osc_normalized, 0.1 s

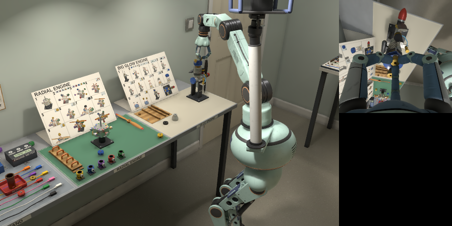R 443 -419 1070, 3 5 -100, -83 55 1, 14, tips 0 -15 132, 13 7 131, -13 7 132. Base. Camera -357 1651 1871, 39 -79 -48, -89 -45 2

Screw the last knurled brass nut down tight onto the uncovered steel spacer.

[0.000, 0.000, 0.000, -0.001, -0.010, 0.120, 0.79, 0.000, -0.032, 0.013, 0.037, 0.022, 0.019, -0.035, 0.024, 0.019, 0.000, 0.000, 0.000]
